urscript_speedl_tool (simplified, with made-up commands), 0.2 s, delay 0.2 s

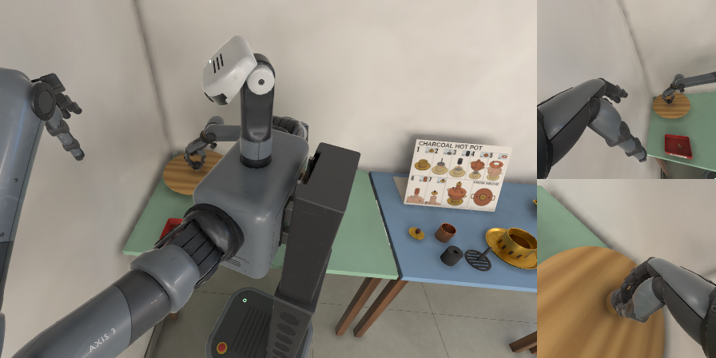R -296 826 981, 1 100 0, -100 1 -5, 27, tips 16 26 123, 25 68 125, 6 69 124, -13 40 61. L -354 298 434, 13 94 31, 47 21 -86, 96, tips 17 13 122, 29 -106 123, 6 -107 125, -18 -107 121. Base. Camera 1678, 3 68 73, 100 -5 0

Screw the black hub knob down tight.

right: speedl(in_tool([-0.002, -0.001, -0.004, 0.00, 0.02, 2.09]), a=5)
right: rq_move(224)
right: set_thumb([0.000, 0.000, 0.000])
right: set_index([0.000, 0.000, 0.000])
right: set_middle([0.000, 0.000, 0.000])
right: set_ring([0.000, 0.003, -0.007])
left: speedl(in_tool([0.000, 0.000, 0.000, 0.00, 0.00, 0.00]), a=5)
left: rq_move(0)
left: set_thumb([0.000, 0.000, 0.000])
left: set_index([0.000, 0.000, 0.000])
left: set_middle([0.000, 0.000, 0.000])
left: set_ring([0.000, 0.000, 0.000])
set_base([0.000, 0.000, 0.00])
